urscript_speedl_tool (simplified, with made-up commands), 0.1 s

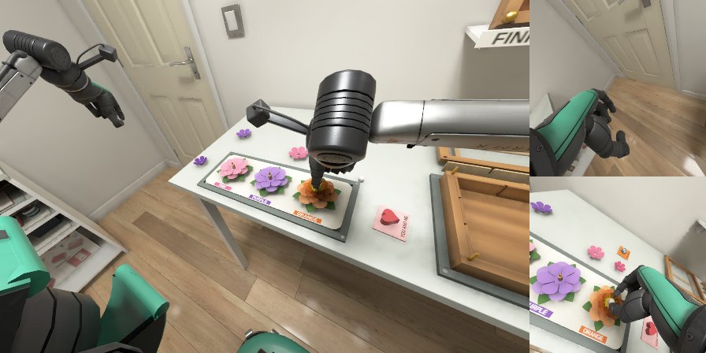R 74 275 265, -11 99 8, 50 -1 87, 5, tips 15 32 124, 16 61 125, 7 44 65, -10 42 58, -22 41 53. L -467 193 503, 2 100 0, 50 -1 -86, 24, tips 16 -20 106, 16 -74 108, 6 -44 74, -10 -40 66, -21 -39 60. Base. Head 31 30. Camera 1165, -10 69 72, 99 15 0

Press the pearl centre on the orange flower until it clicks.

right: speedl(in_tool([0.005, 0.001, -0.012, 0.03, -0.35, 0.00]), a=5)
right: rq_move(239)
right: set_thumb([0.000, 0.000, 0.000])
right: set_index([0.000, 0.000, 0.000])
right: set_middle([0.000, -0.010, 0.015])
right: set_ring([0.000, -0.005, 0.016])
right: set_little([0.005, -0.010, 0.010])
left: speedl(in_tool([0.000, 0.000, 0.000, 0.00, 0.00, 0.00]), a=5)
left: rq_move(191)
left: set_thumb([0.000, 0.000, 0.000])
left: set_index([0.000, 0.000, 0.000])
left: set_middle([0.000, 0.000, 0.000])
left: set_ring([0.000, 0.000, 0.000])
left: set_little([0.000, 0.000, 0.000])
set_base([0.000, 0.000, 0.00])
set_head([0.00, 0.00])
